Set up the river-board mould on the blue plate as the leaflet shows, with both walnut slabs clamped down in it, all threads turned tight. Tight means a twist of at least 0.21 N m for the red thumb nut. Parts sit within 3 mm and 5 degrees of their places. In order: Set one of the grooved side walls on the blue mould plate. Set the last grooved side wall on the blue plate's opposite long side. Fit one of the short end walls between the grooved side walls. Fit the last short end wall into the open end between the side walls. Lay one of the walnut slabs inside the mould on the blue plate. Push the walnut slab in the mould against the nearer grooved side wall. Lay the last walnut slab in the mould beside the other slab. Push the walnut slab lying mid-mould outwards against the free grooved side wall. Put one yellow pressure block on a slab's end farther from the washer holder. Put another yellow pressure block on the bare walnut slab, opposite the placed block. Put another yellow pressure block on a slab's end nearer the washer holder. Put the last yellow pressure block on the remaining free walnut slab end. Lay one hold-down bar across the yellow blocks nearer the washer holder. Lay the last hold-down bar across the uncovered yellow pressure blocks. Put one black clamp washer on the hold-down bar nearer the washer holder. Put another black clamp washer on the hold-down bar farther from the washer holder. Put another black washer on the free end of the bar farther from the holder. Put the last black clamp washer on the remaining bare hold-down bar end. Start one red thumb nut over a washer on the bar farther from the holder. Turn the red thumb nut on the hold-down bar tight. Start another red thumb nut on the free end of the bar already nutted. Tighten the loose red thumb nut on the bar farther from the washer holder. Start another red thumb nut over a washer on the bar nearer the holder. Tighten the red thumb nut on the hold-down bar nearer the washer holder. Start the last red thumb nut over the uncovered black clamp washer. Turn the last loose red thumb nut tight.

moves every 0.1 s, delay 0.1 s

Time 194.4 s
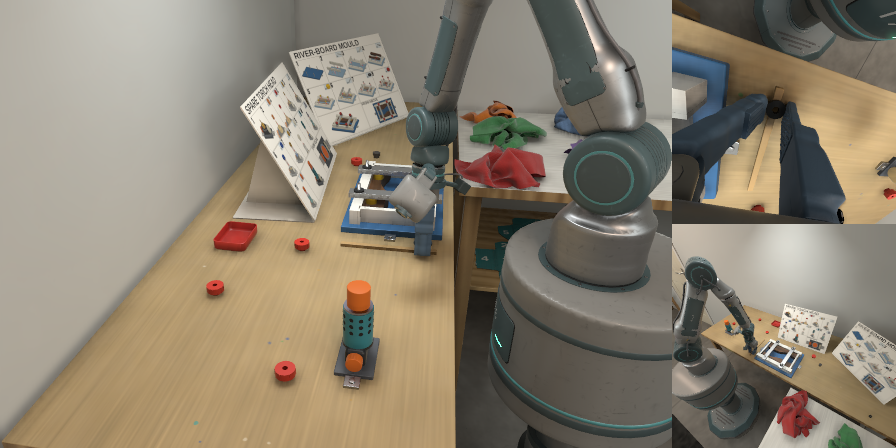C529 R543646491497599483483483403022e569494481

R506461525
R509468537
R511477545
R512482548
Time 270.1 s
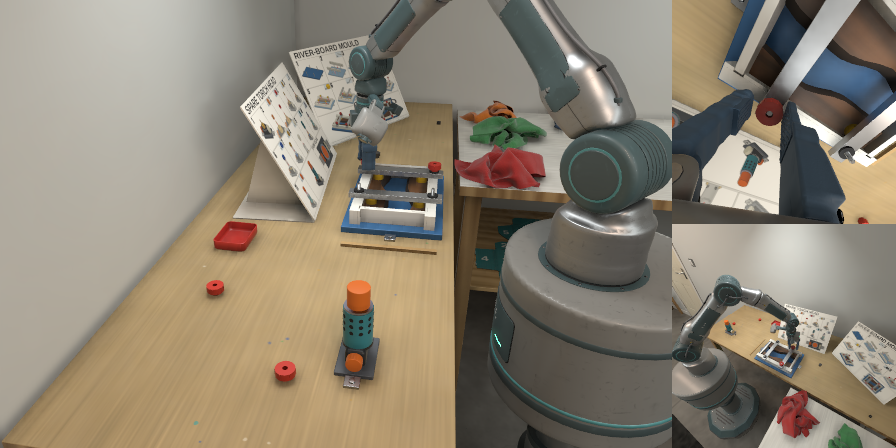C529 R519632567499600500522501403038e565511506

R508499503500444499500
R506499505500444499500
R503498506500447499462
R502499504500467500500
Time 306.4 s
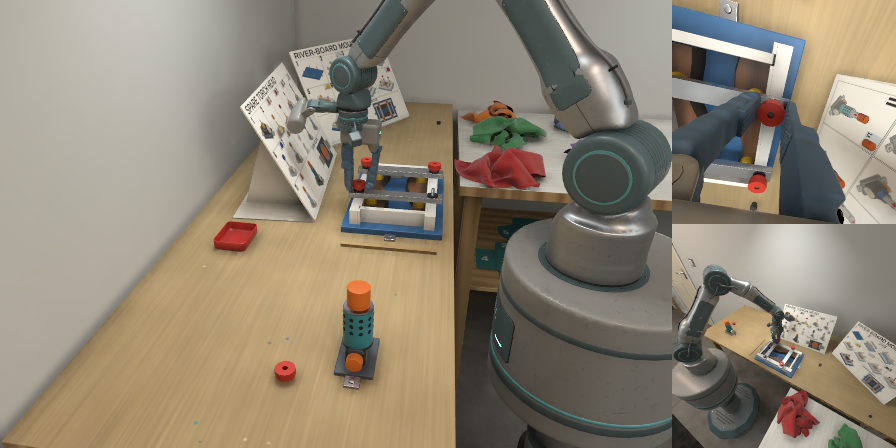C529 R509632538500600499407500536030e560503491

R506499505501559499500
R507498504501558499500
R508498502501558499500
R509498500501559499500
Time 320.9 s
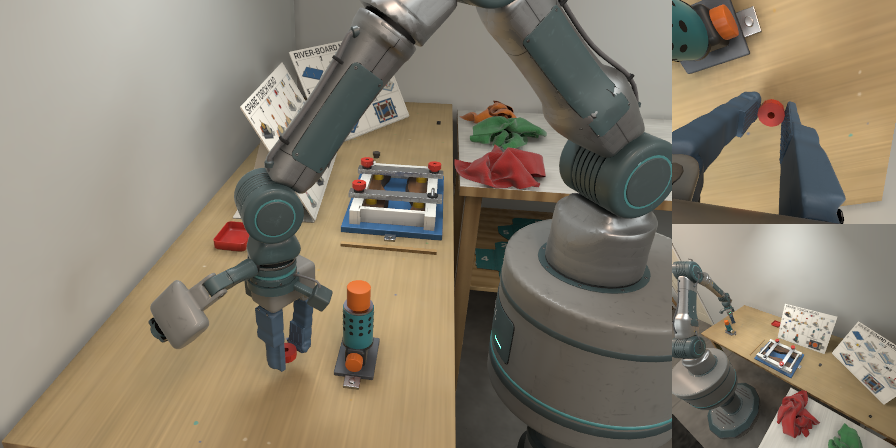C529 R480639405500600500434500425030e543506425

R527489544500475499500
R529494547500473499500
R529494547500473499500
R529495547501474499500
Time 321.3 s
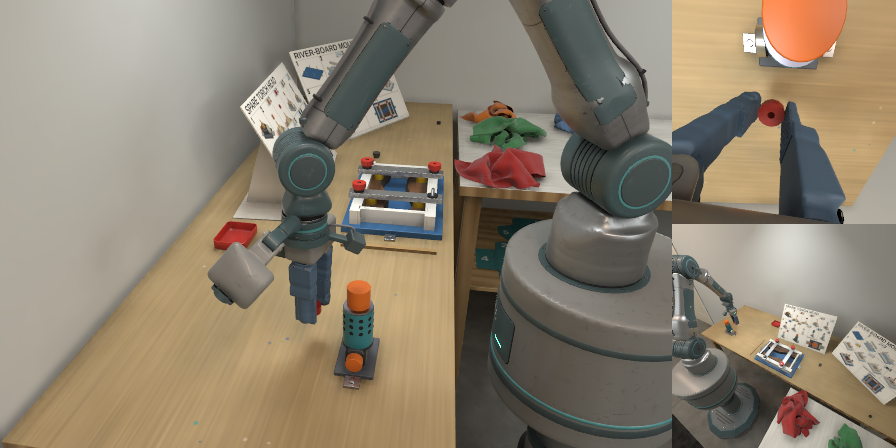C529 R491633422499600499464499407030e552497435

R529495547501474499500
R529495547501473500500
R529495547501473500500
R529495547501473499500
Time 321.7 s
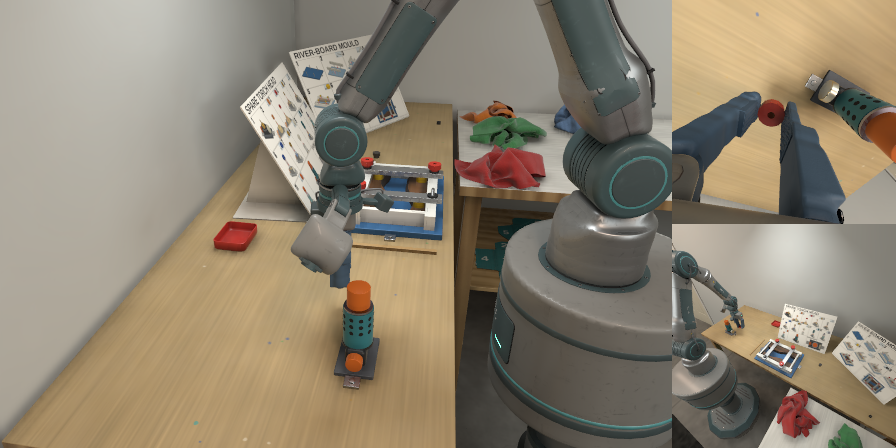C529 R503631443499600499504499400030e561491445

R529495547501473499500
R529495547501473499500
R529495547501473499500
R529495547501473499500
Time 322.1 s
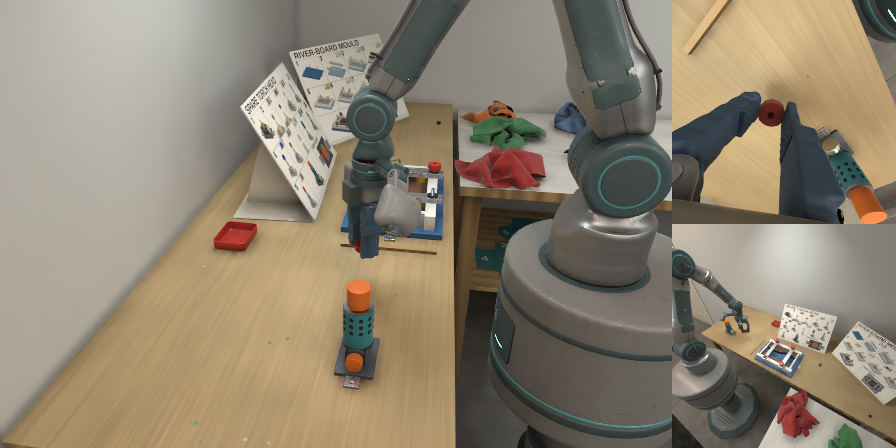C529 R515629463499600499544500410030e570487454

R529495547501474499500
R529495547502474499500
R529495547502473499500
R529495547501473499500
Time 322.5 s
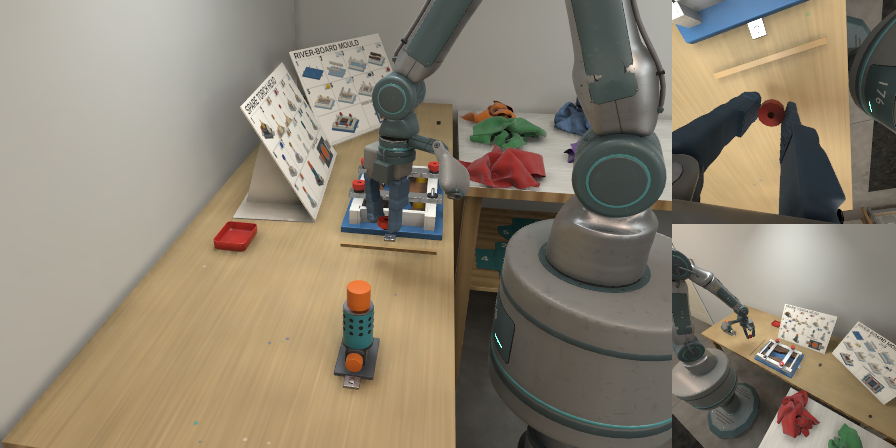C529 R528627483499600499576500435030e578485461

R528495547501473499500
R528495547501473500500
R529495547502473500500
R529495547502473499500
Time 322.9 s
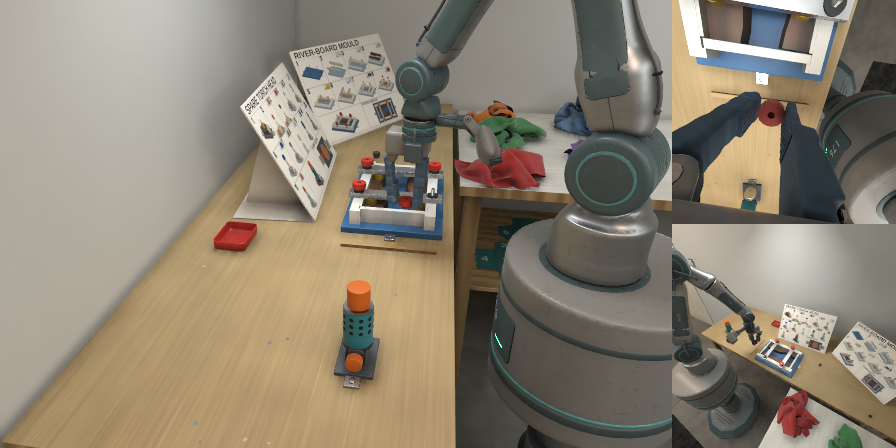C529 R540626504499600499596501472030e583485468

R528495546501474499500
R526496543501476499500
R523497538502479499500
R516502525502486499500
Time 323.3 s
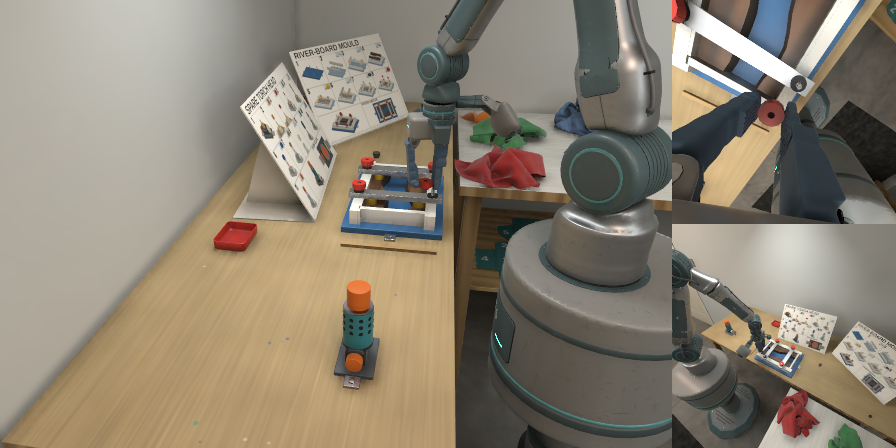C529 R552624523499600499599501511030e588486476

R508507512501493499500
R502506505501497500500
hold
hold
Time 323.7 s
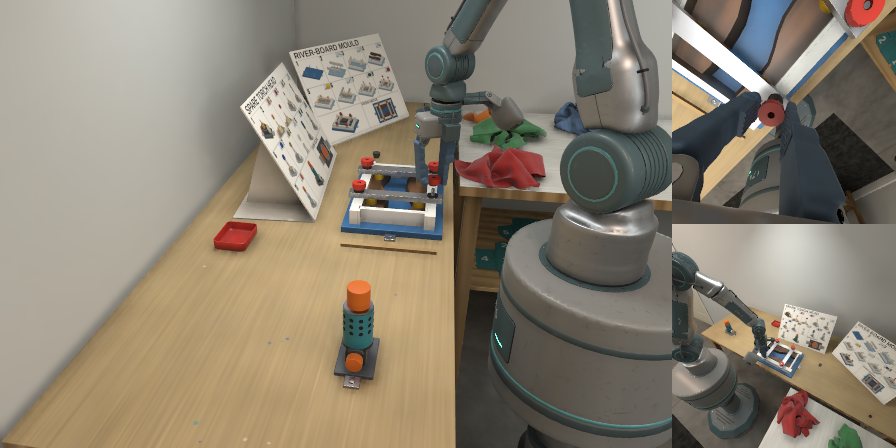C529 R556626531500600500597500525030e588488480

hold
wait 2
R501499498
hold
R500499498
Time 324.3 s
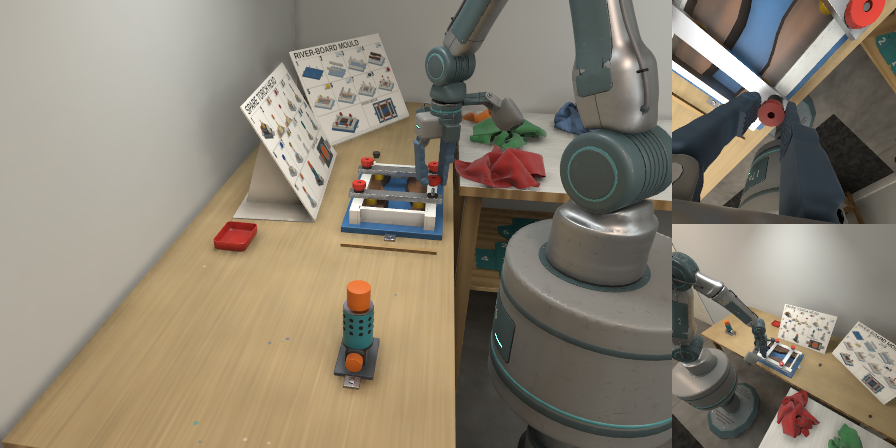C529 R556626531500600500597500525030e588488480

hold
hold
hold
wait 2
R502501500
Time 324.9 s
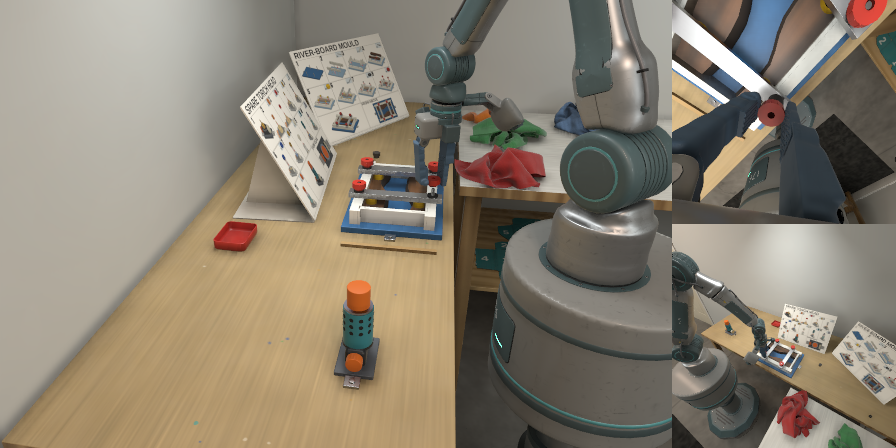C529 R556626531500600500597500525030e587488480

R502503500
R501505500
R501505500
R501503499
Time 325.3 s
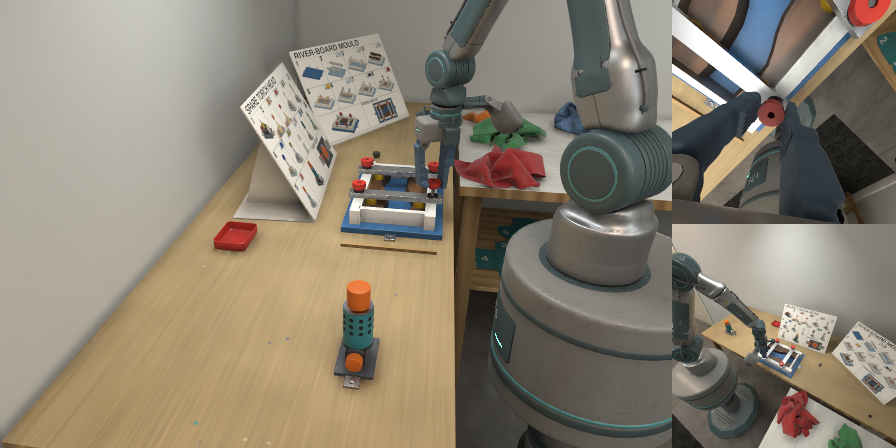C529 R557628531500600500597500525030e587488482

hold
hold
hold
R501502499
R501506499500504500500
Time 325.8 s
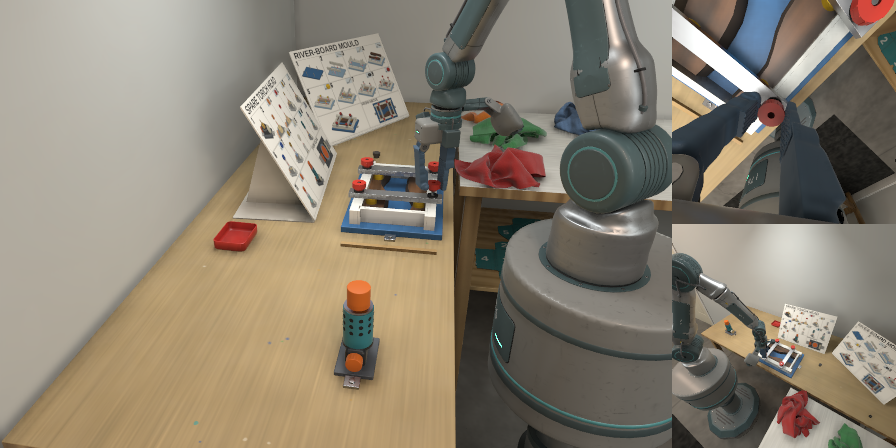C529 R557629531500600500597500525030e586489483

R501504496500524500500
R501500493501546500500
R499500492500557500500
R498500492500559500500
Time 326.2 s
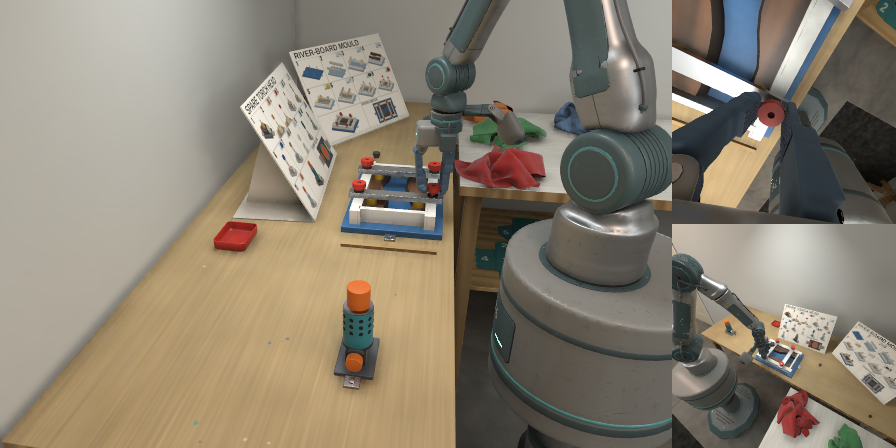C529 R557631530500600501599500489030e586489483

R496500493500558500500
R495500494500558501500
R493500496500558501500
R493500497500558501500
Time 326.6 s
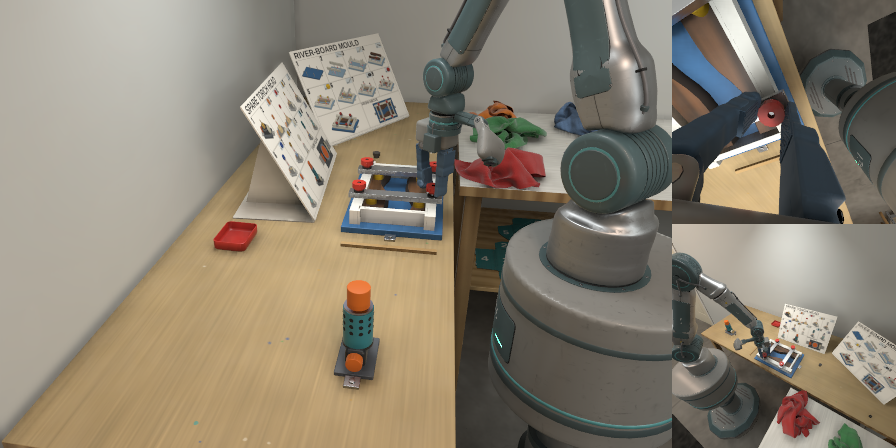C529 R555631527501600500554500416030e585489482

R492500499501558501500
R492500501501558501500
R493500503501558501500
R493499504501558501500
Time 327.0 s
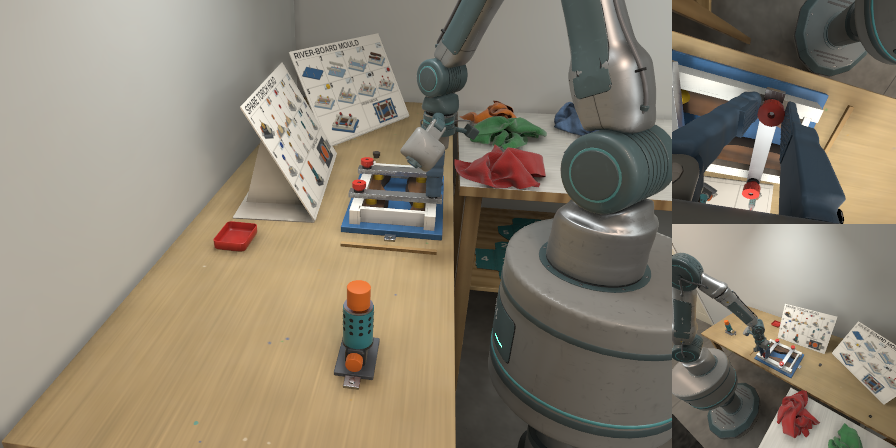C529 R552631526501600499469500405030e583489482

R494500506502558500500
R496500507502559500500
R497500508502559500500
R499500508502558500500
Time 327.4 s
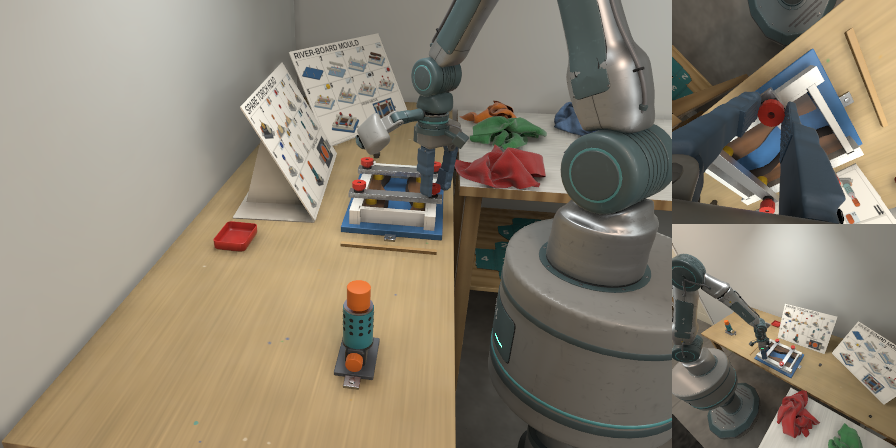C529 R550631528500600499407500464030e582490483

R501500508502558499500
R503500508501558499500
R504500507501558499500
R506500506501558499500
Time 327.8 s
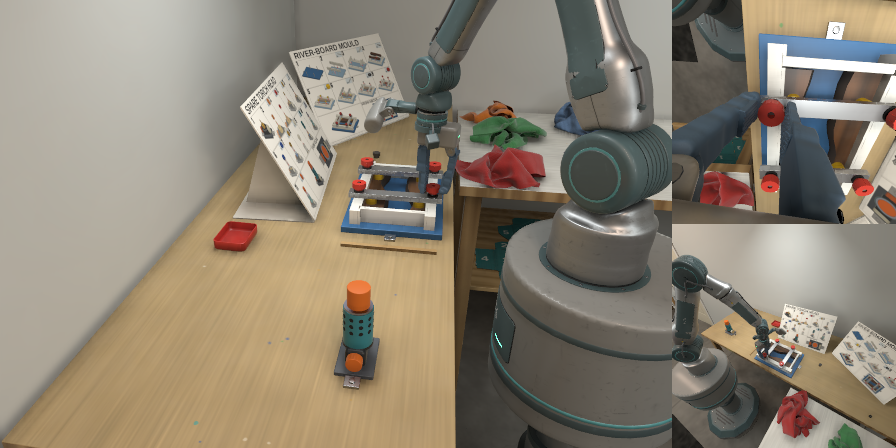C529 R550631531499600499413500550030e582491485

R507500505501558499500
R508500503501558499500
R508500502501558499500
R508500500500558499500
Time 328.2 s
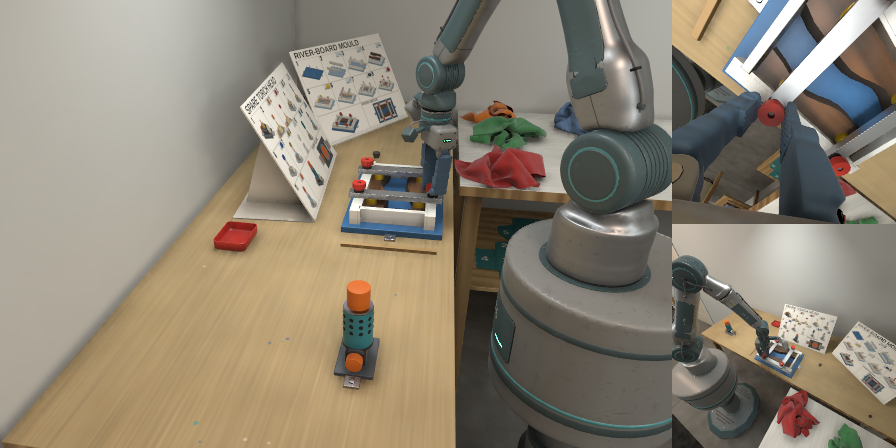C529 R552631533499600500483500599030e583491486

R508500498500559499500
R507500497500555499500
R504499497500534499500
hold
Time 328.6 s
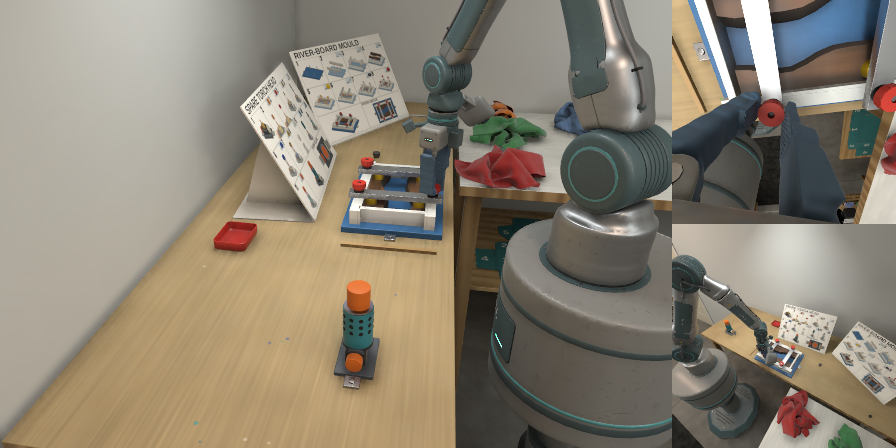C529 R555631533499600500564501577030e585490485

hold
hold
R501499500500500499510
R501499500500500499509
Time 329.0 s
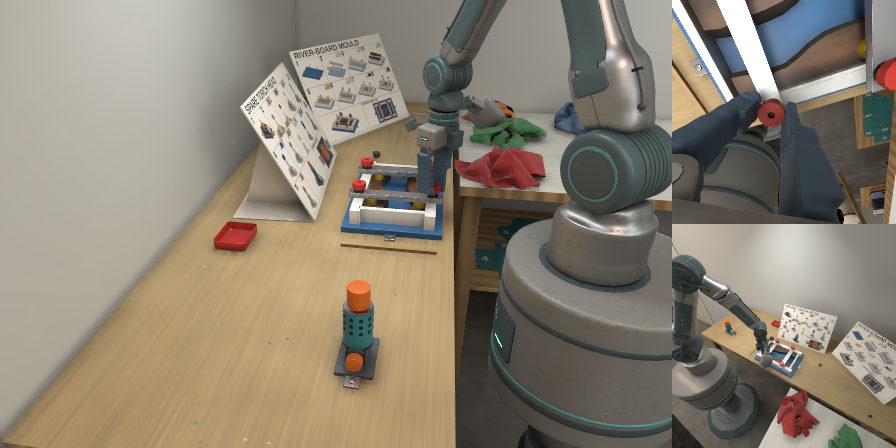C529 R556631532499600500572500570030e585490485

hold
R501499498500500500500
R500499500500487500500
R497499503500463500500
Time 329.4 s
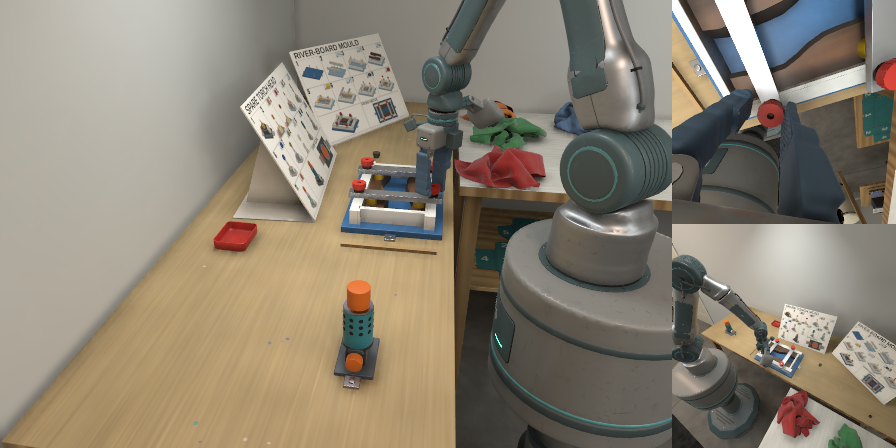C529 R555631533500600500570500571039e585490485

R494499503500446500500
R493499501500441500500
R493499499500441500500
R493499497500441501500
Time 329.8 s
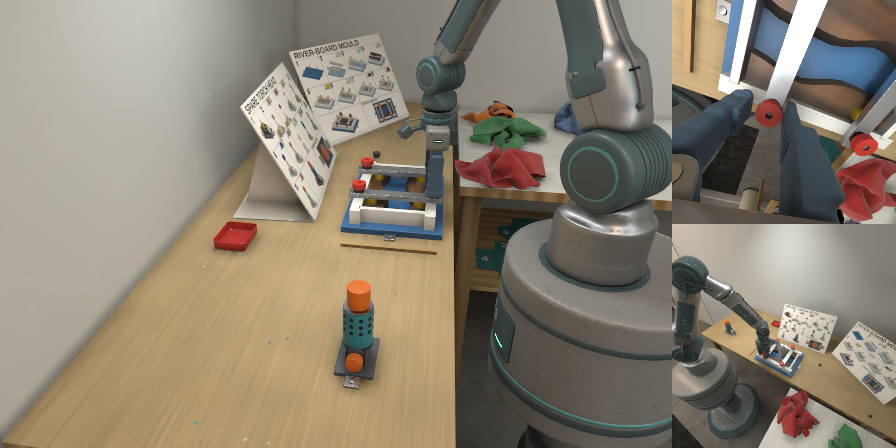C529 R553632534500600500498500600039e583491486

R493498496500442501500
R494498494500442501500
R495499492499441500500
R497499491499441500500
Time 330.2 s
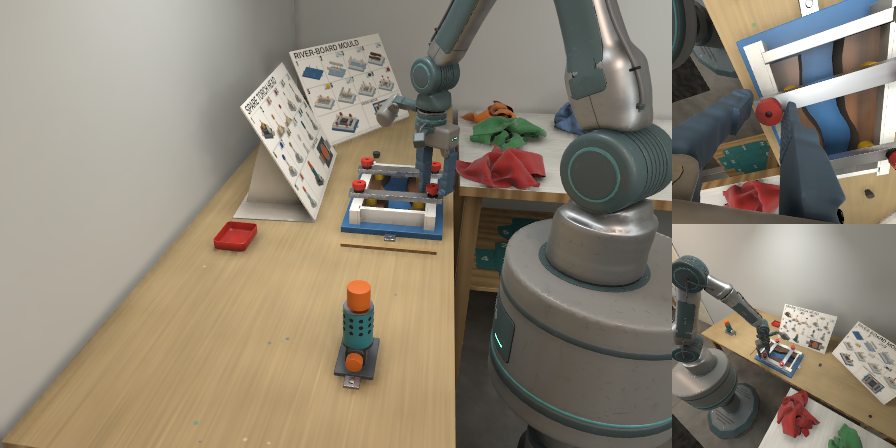C529 R550631532500600500421500561039e582491485

R499499491500441501500
R501498491500442501500
R503498490499442500500
R504499491499441500500
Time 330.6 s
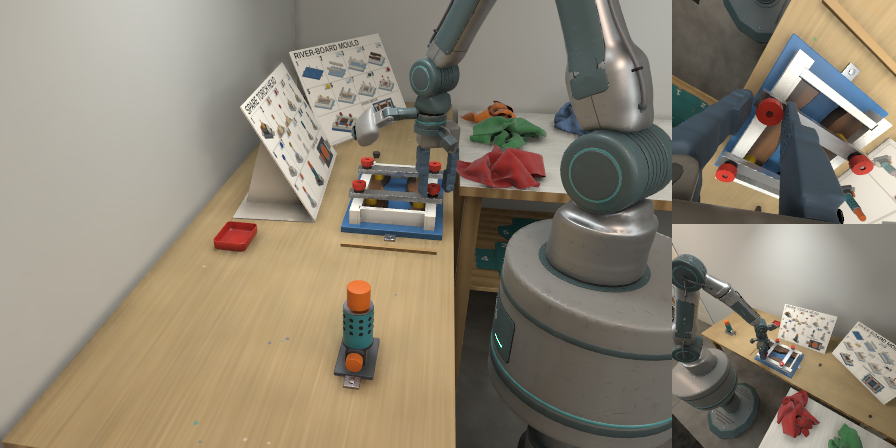C529 R549631529500600501403500476039e582490483

R506499492499441500500
R508499494499441500500
R509499495500442500500
R509499497500442500500
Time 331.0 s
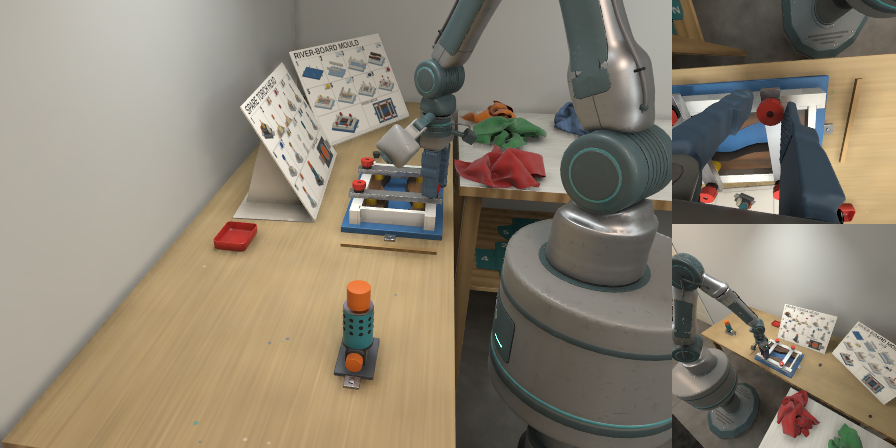C529 R551632526500600500458500409039e583489482

R509498499499441500500
R509499501499441500500
R509499503500441499500
R508499504500441499500
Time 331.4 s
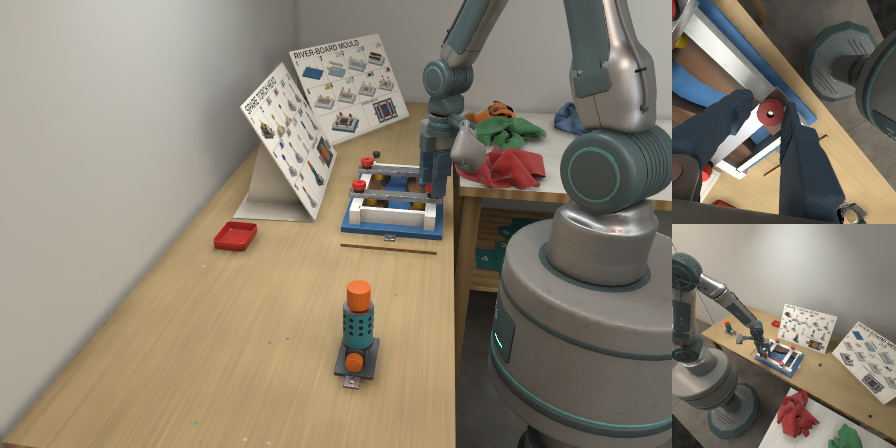C529 R555632526499600500545500410039e585489482

R506499505500442500500
R505499507500442500500
R503499508500441500500
R500499508500441500500
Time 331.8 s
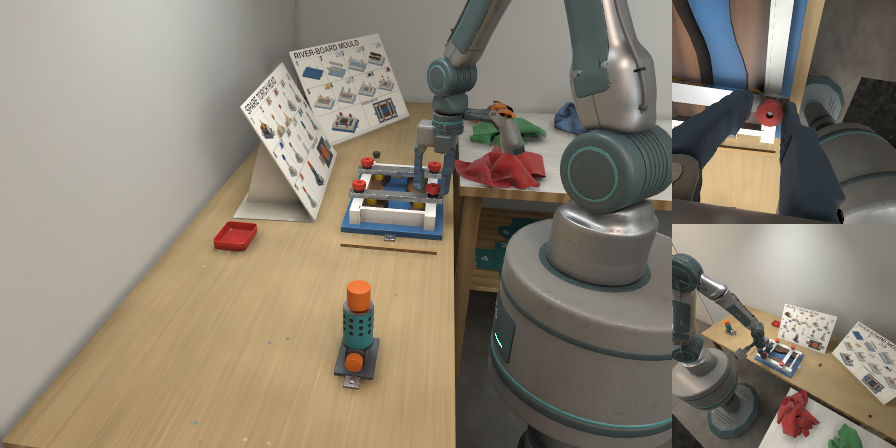C529 R557631529499600500598500479039e586489483

R498499505501454500461
R499498502501478500500
R500498499
hold
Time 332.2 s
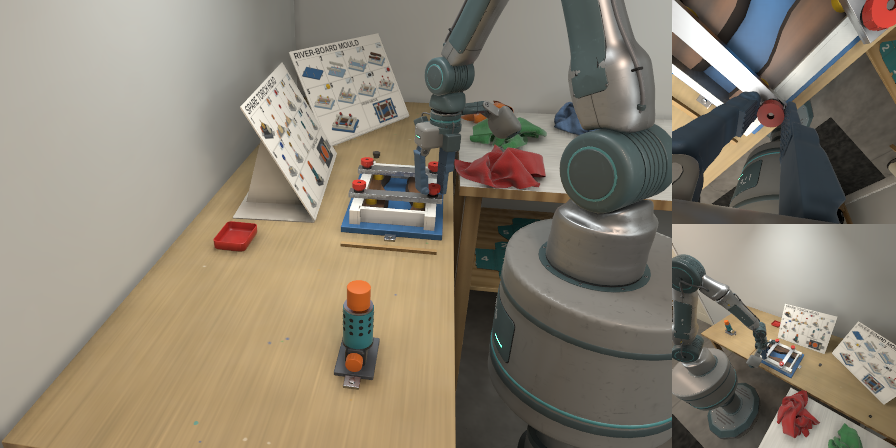C529 R557632531500600499595500532030e585490485

R501498497501514500500
R501498494501538500500
R501498492500554500500
R499498492500559500500
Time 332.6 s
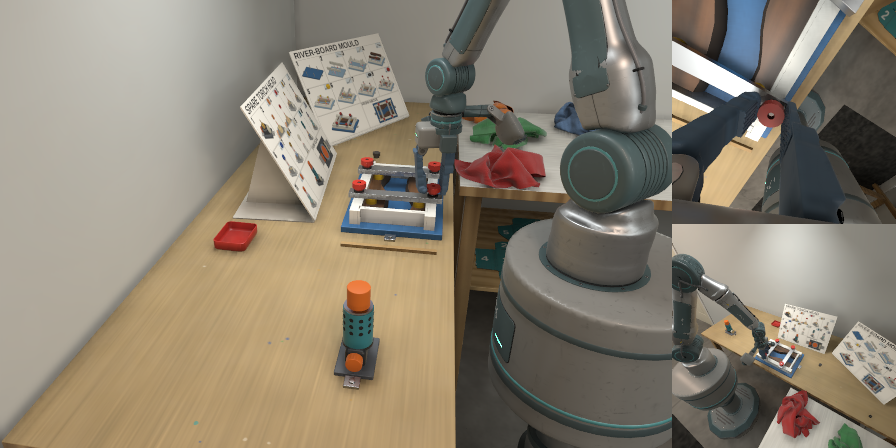C529 R557632530500600500600500495030e585490484

R497498492500559500500
R496498493500559500500
R494498494500559500500
R493498496500559501500
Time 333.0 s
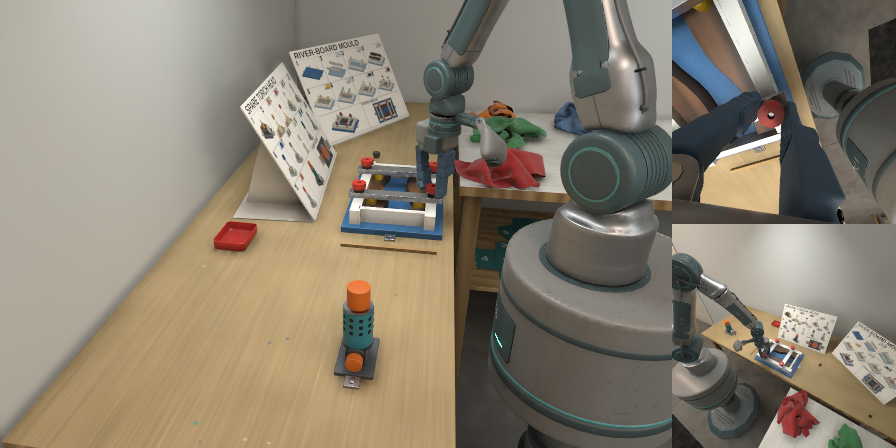C529 R556632527501600501558500419030e585489482

R493498497500558501500
R492498499500558501500
R492498501501559501500
R493498503501559501500
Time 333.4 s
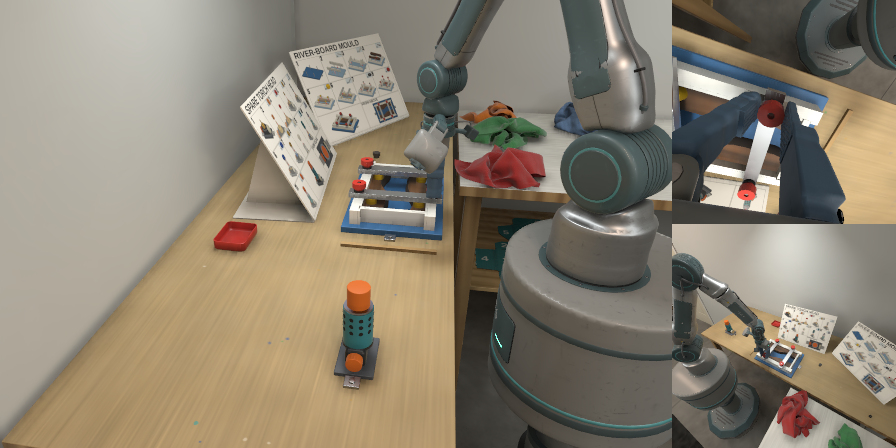C529 R553632526501600500473500404030e583489482

R494498505501559501500
R495498506502559501500
R496498507502559500500
R498498508502559500500
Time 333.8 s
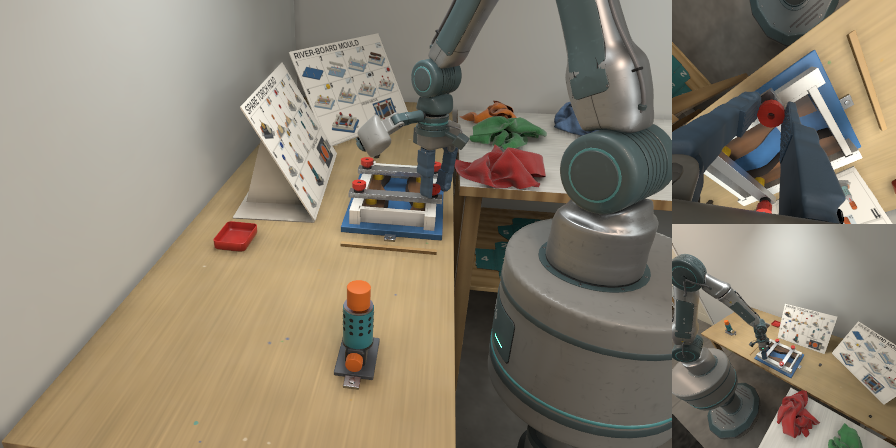C529 R550632528500600499408500461030e582490483

R500498508502559500500
R502498508502559500500
R504498507502558499500
R505498507501558499500
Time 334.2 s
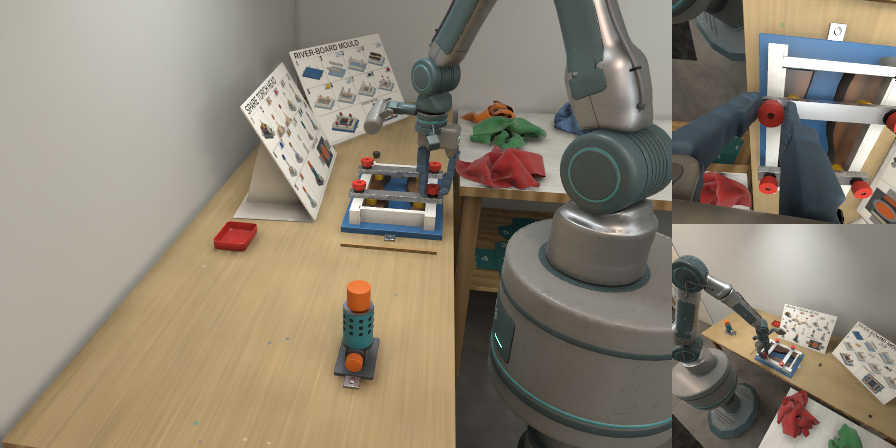C529 R550632531499600499412500548030e582491485

R507498505501559499500
R508498504501559499500
R508498502500558499500
R509498500500558499500
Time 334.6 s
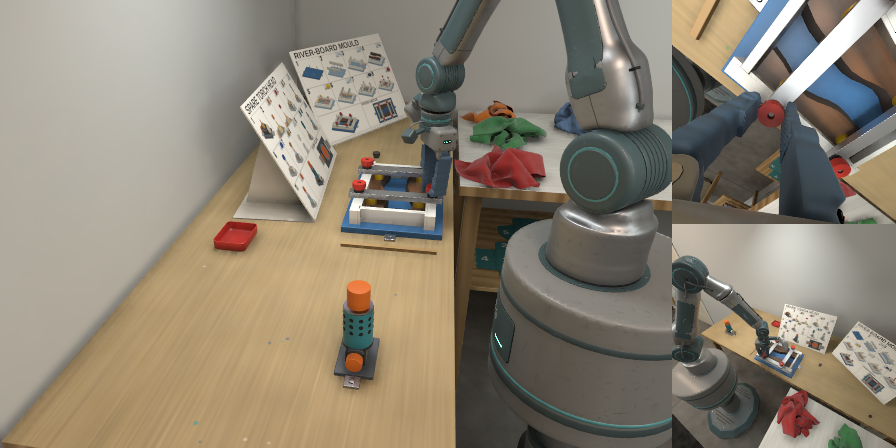C529 R552632533499600500483500598030e583491486

R509498498500559499500
R508498497500559499500
R506498496500545499510
R503498497499522499508
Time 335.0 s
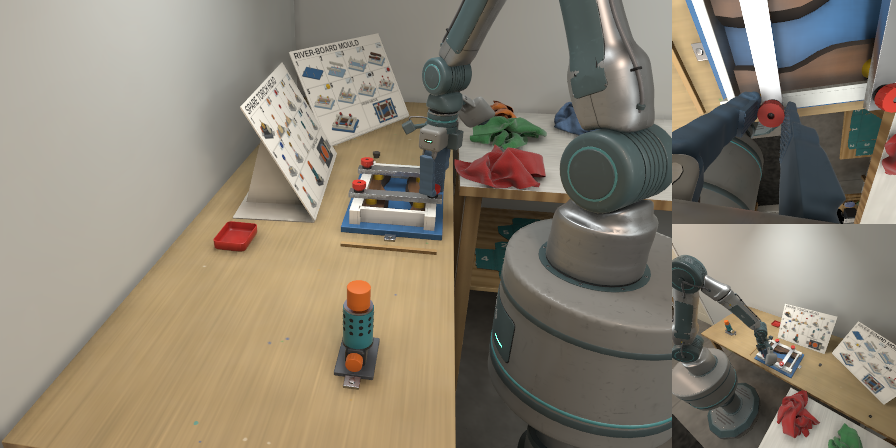C529 R555632533499600501564500577030e585490485

hold
hold
hold
R501499499
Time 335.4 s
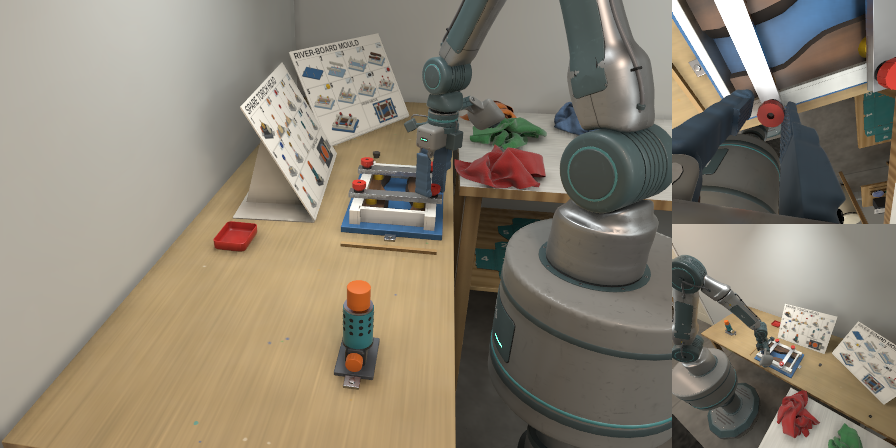C529 R556632533500600500572500569038e585490485

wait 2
R498499502500475500500
R496499504500450500500
R493499503500441500500
R493498500500441501500
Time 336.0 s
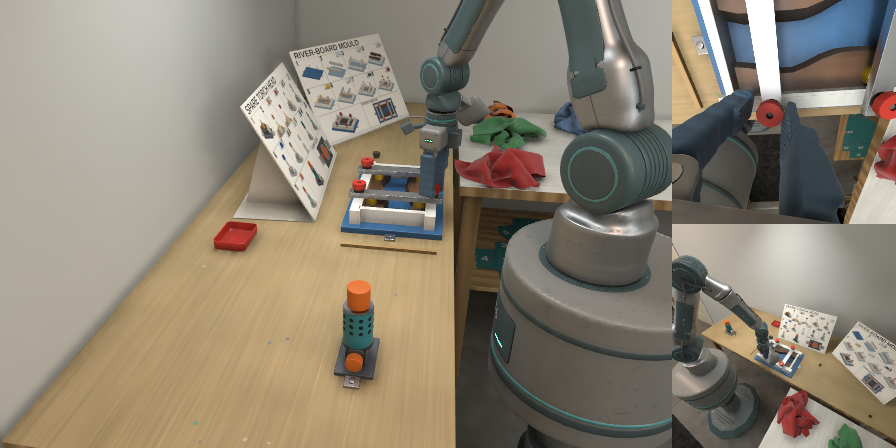C529 R555632534500600500542500591038e584491486

R493498498500441501500
R493499496500441501500
R493499495500441500500
R494499493500442500500
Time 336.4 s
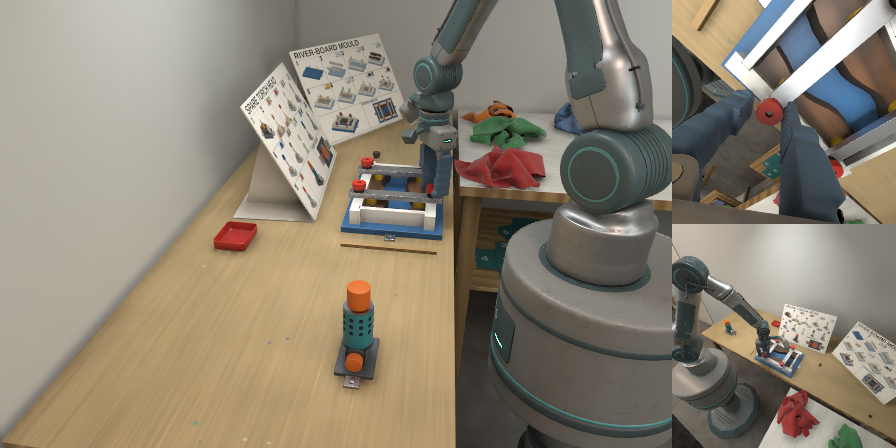C529 R551632533500600499455501589038e582491486

R496499492500442501500
R498498491499441501500
R500498490499441501500
R502499490499442500500
